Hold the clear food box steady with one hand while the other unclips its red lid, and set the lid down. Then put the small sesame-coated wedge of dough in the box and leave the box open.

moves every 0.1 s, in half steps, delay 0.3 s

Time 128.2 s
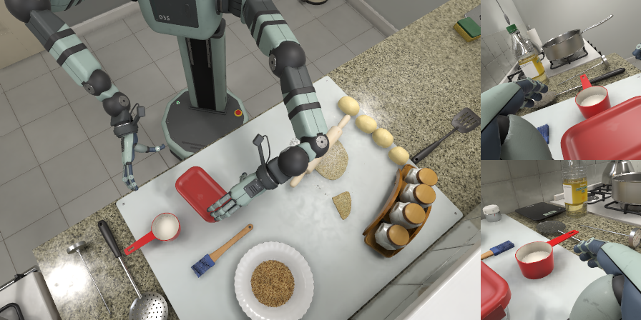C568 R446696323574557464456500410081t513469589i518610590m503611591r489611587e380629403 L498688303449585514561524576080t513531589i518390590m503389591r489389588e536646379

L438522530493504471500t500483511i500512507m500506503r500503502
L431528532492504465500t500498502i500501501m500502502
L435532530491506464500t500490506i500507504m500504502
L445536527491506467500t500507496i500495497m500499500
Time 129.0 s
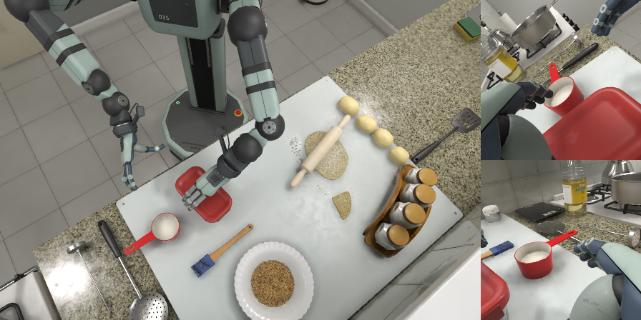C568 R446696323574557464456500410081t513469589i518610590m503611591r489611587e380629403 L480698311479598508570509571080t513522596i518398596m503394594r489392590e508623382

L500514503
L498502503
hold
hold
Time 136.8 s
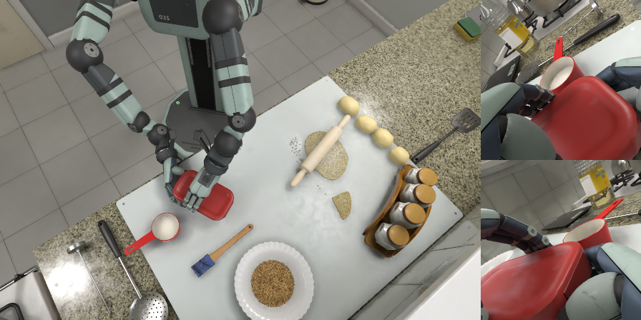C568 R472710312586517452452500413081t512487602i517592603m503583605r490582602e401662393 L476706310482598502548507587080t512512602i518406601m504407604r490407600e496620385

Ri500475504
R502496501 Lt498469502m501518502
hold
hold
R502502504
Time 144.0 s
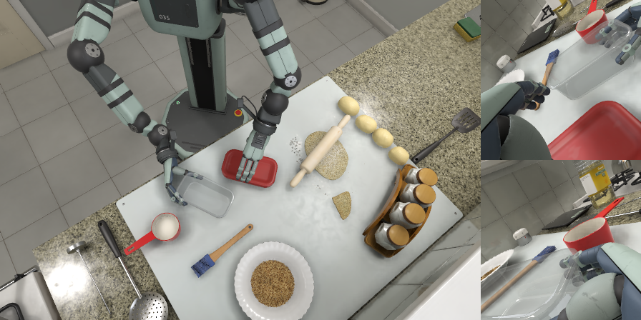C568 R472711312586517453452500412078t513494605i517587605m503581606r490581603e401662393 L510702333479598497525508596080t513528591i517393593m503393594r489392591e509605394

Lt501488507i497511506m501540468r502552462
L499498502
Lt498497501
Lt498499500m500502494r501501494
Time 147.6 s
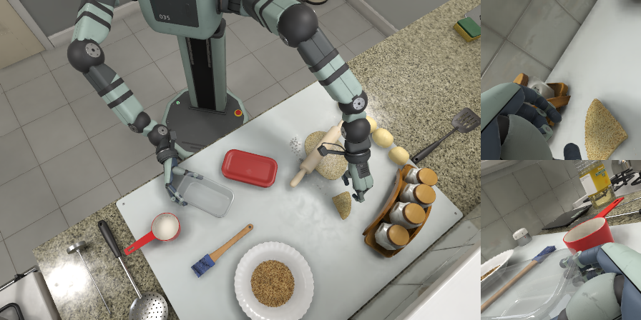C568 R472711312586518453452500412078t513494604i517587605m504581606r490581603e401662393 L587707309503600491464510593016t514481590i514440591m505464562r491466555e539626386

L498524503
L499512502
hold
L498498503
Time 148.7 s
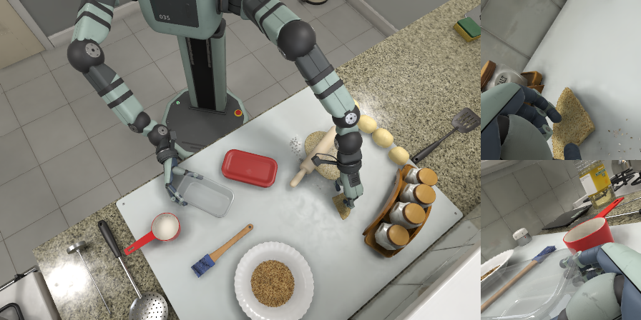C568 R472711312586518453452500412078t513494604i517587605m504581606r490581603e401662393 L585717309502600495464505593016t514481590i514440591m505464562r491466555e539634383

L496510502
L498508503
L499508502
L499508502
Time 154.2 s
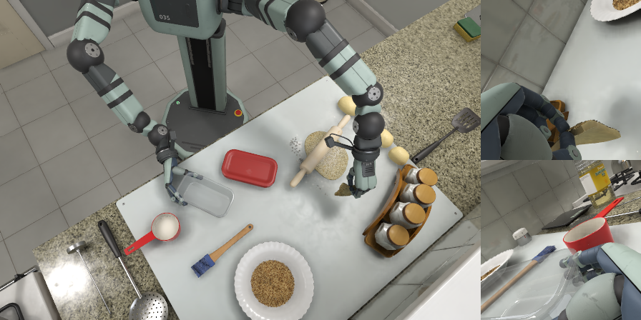C568 R472710312586518453452501412077t512494604i517587605m503581606r490581603e401662393 L585696309501600495482505598000t515469591i517456592m505464558r491465551e543624389

L473486503493514495500
L451476505490528490500
L441470505489532488500
L441472505491532489500
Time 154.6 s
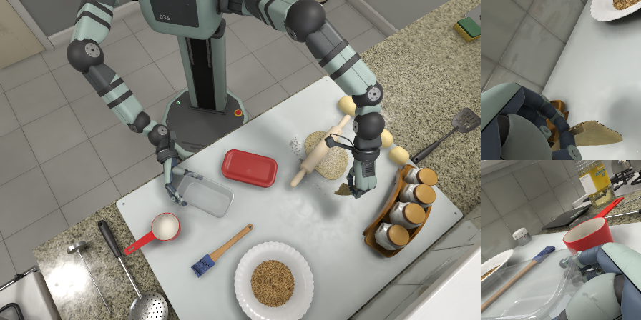C568 R472711312586518453452500412077t513494604i517587605m504581606r490580603e401662393 L585696309501600495482505598000t515469591i517456592m505464558r491465551e543624389

L442472503490534490500
L442474503490534490500
L441472505488534489500
L441472505488534489500
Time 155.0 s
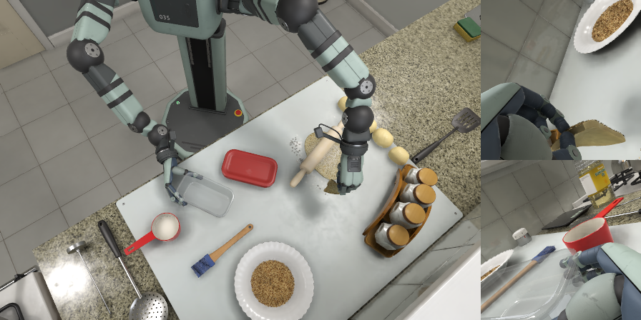C568 R472711312586518453452500412077t513494604i517587605m504581606r490580603e401662393 L574691309507599487505513599000t515469591i517456592m505464558r491465551e536618390

L441474505490532490500
L439478504491534489500
L439480504491534489500
L436482504488532489500
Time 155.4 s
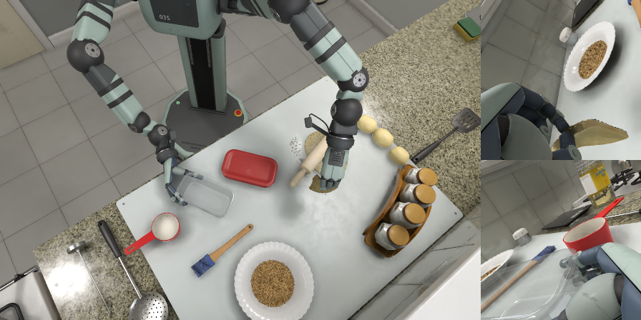C568 R472711312586518453452500412077t513494604i517587605m504581606r490580603e401662393 L561685309510597476531520593000t515469591i517456592m505464558r491465551e531613391

L433484505488532489500
L432486504490534490500
L427490503496534492500
L423494502501534491500
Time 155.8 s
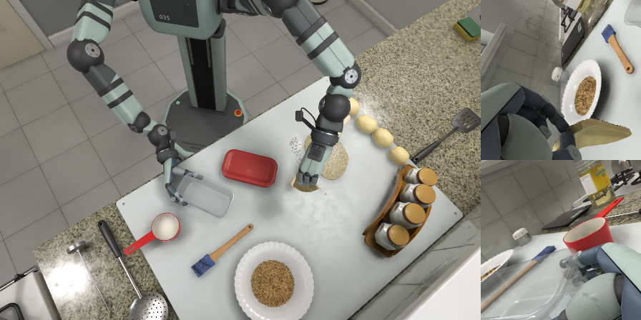C568 R472711312586518453452500412077t513494604i517587605m504581606r490580603e401662393 L548681309511593465555523580000t515469591i517456592m505464558r491465551e526610392

L417494501504536491500e469512485
L417496501504536491500
L414500501504536491500
L411504502506534492500
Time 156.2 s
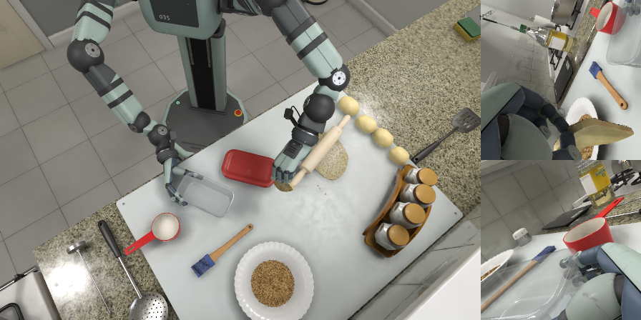C568 R472711312586518453452500412077t513494604i517587605m504581606r490580603e401662393 L532679309507591459575522562000t515469591i517456592m505464558r491465551e521609391

L408506502506534492500
L407508501506534492500e483518486
L406510503506536492500e484522484
L408510502504536491500e482530480
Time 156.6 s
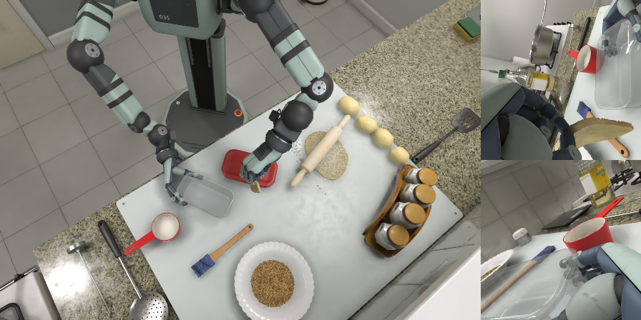C568 R472711312586518453452500412077t513494604i517587605m504581606r490580603e401662393 L513680309503592461591514540000t515469591i517456592m505464558r491465551e514612389

Rt497516502m500494500 L407510501504534491500
L411510502506532492500
L420508503505530493500
L434512503503526492500e506546475
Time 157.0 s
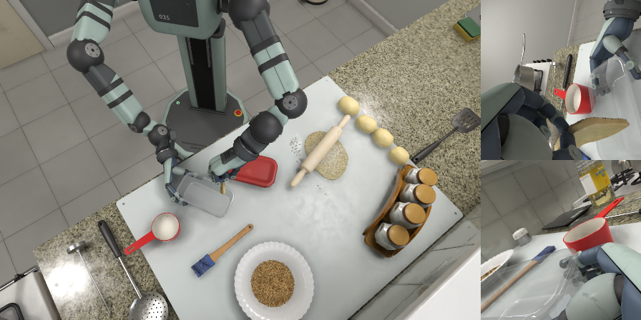C568 R472711312586518453452500412077t513494604i517587605m504581606r490580603e401662393 L493682309499594465599506514000t515469591i517456592m505464558r491465551e509616385

L454536507500528493500e507552476
L474560513496534495500e510560475
L486572512496536495500e516572474
L497568508496532495500e525578474
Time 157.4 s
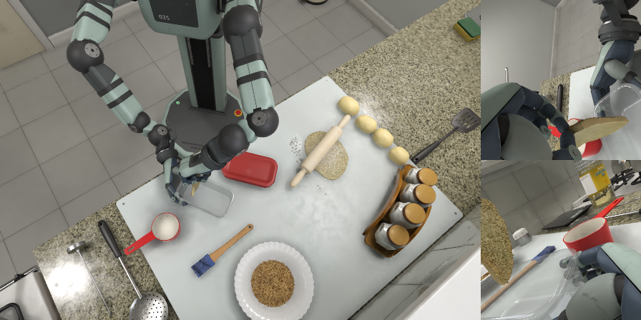C568 R472711312586518453452500412077t513494604i517587605m504581606r490580603e401662393 L475685309498595469600500492000t515469591i517456592m505464558r491465551e507624381

L516558499498520496500e531578480
L531548490
L537540485
L537538485
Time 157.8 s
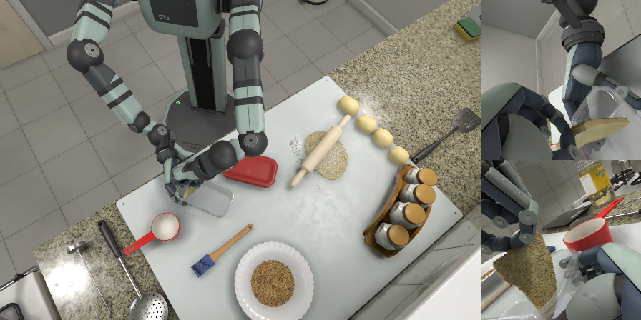C568 R472710312586518453452500412077t512494604i517587605m504581606r490581603e401662393 L472699311493594468594496467000t515469591i517456592m505464558r491465551e510637376

L531532487
L520528492
L511522498
L505516503
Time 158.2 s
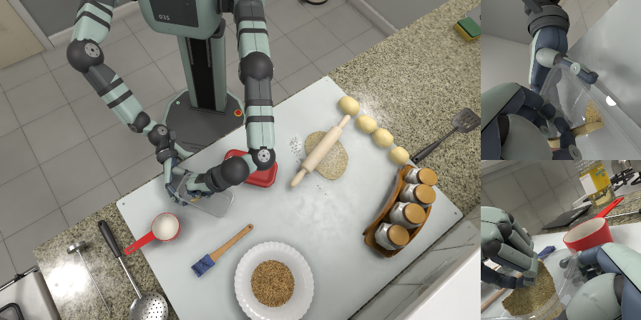C568 R472710312586518453452500412077t512494604i517587605m504581606r490581603e401662393 L479709306493594468593495464000t515469591i517456592m505464558r491465551e517652374

hold
L499500504
hold
hold
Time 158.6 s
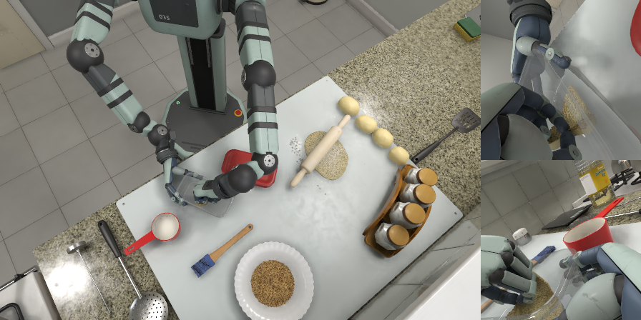C568 R472710312586518453452500412077t512494604i517587605m504581606r490581603e401662393 L483715304493594468593495465000t515469591i517456592m505464558r491465551e519658374

hold
hold
L496498509
hold
L499496509
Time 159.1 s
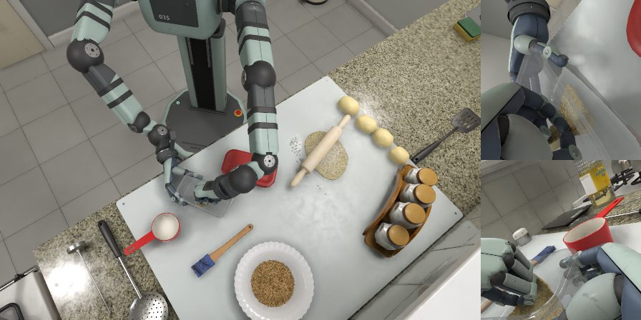C568 R472710312586518453452500412077t512494604i517587605m504581606r490581603e401662393 L483715304493594468593495465000t515469591i517456592m505464558r491465551e519658374

Rt499515502m500494500r500496501
hold
hold
Rt499508502i500498501m500497500r500498500 Lt500499499i500501499
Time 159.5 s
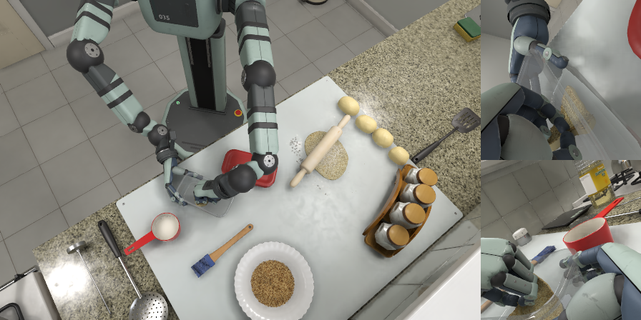C568 R472710312586518453452500412077t512494604i517587605m504581606r490581603e401662393 L483715304493594468593495465000t515469591i517456592m505464558r491465551e519658374

R499496502t500501500i500499500m500499500r500500499 L499496504t499506500i498493500m500500501r500501501
R498494503t499500500i500501500m500501500r500501500 L501494506t498514501i497482500m500500504r500501503
R498492503t499500500r500501500 L501494506t498517501i497479500m500500502r500501504
Ri500502499m500501500r500501500 L499492504m500500502
R494496505t500499500m500501500r500501500 L498486506t499506499m500500502
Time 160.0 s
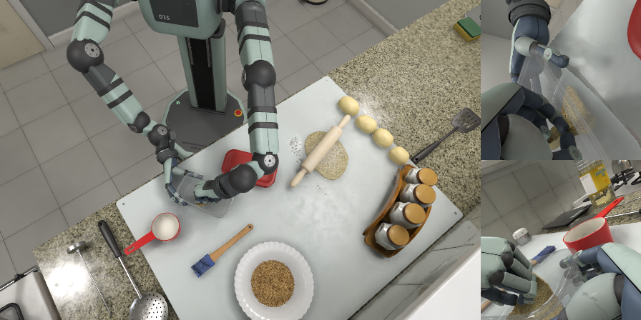C568 R472710312586518453452500412079t513493604i517587605m503582606r489581603e401662393 L483714304493594468593495465000t515472590i516453591m505464558r491466552e519658374

R490498508t500497499i500505498m500505500r500504500 L497474508t500502499
R486496510t501492496i500508496m500512497r500511498 L497460508
R478496514t501489495i501511494m500514495r500514495 L496446509
R467498519t500489494i501511493m500513493r500514493 L496434509
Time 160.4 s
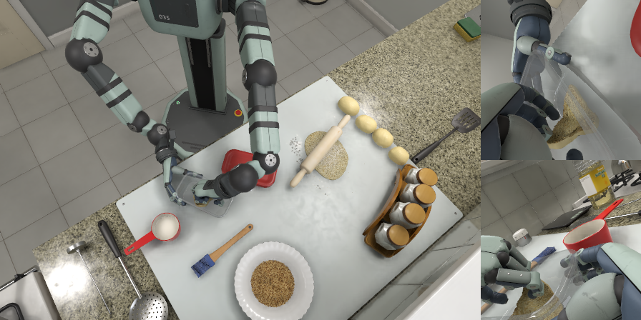C568 R472710312586518453452500412081t512491604i517588604m503584606r489583603e401661393 L484712304493594468593495465024t513486591i513435591m505464562r491466555e519657374

R461496521t497489494i501512492m500511492r500512492 L497432508
R457494526t497490492i500511491m500511491r500512491 L501430508
R451490532502500501500t501490491m500511491r500510492 L515428510496500499500
R446482536502500504500m500507494r500508494 L531424512491500499500e518462510
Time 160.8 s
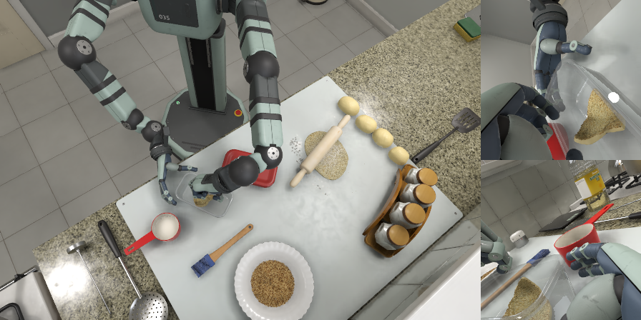C568 R466710315586518452452500412081t513480599i518600598m503599601r489598598e397659393 L483700304493594468593495465024t513486590i513435591m505464562r491466555e520650374

R453470536507500515500 L539428515490498498500e519466511
R467460533511500522500 L540440516490498498500
R476454532514500525500 L534450514491498499500
R479454530514500525500 L528462512493498500500
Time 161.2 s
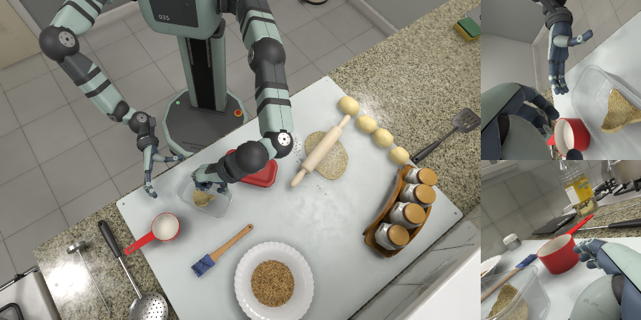C568 R456707322586521453451500413081t513470590i518609590m503610591r489610589e388653395 L488685305494593464593493465024t513486590i513435591m505464562r491466555e522641376

R483462525511500522500 L513480509
R486470520509500518500 L503494507
R492484511
R497492505
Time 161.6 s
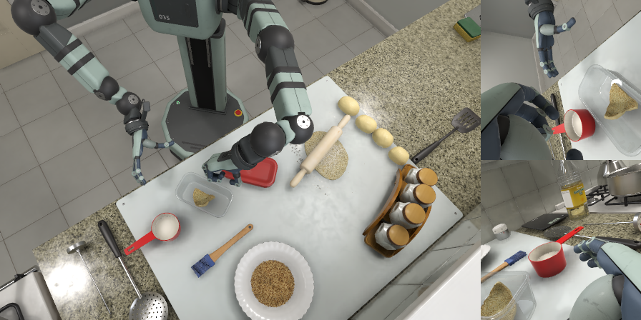C568 R451698328580541456452500413081t513469589i518610590m503610591r489611588e381636400 L495675306495591458594490467024t513486590i513435591m505464562r491466555e526634379

hold
hold
hold
hold
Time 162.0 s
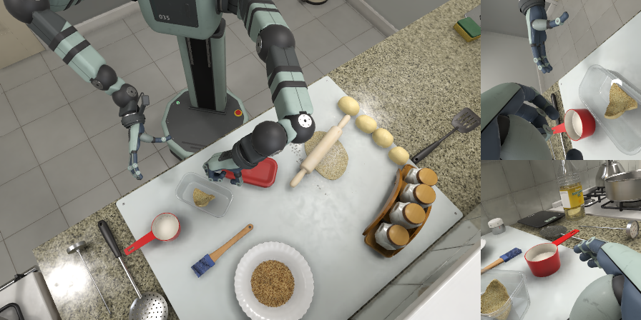C568 R450695330577547457452500412081t513469589i518610590m503610591r489611588e380629403 L495675306495591458594490467024t513486590i513435591m505464562r491466555e527634379

hold
hold
hold
hold
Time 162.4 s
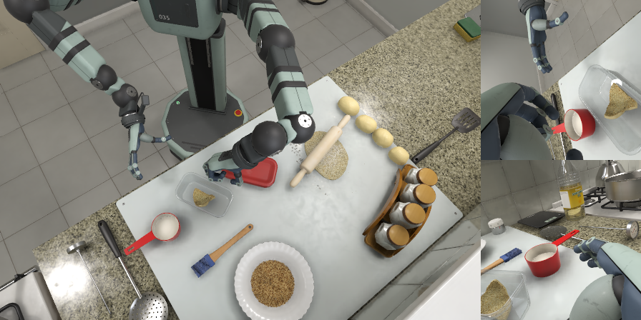C568 R450695330577547457452500412081t513469589i518610590m503610591r489611588e380629403 L496675306495591458594490467024t513486590i513435591m505464562r491466555e527634379

hold
hold
hold
hold
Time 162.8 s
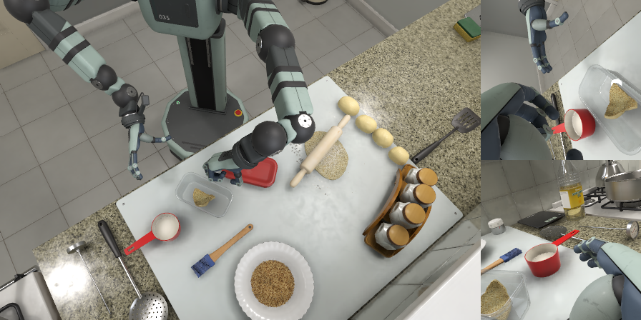C568 R450695330577547457452500412081t513469589i518610590m503610591r489611588e380629403 L495675306495591458594490467024t513486590i513435591m505464562r491466555e527634379

done
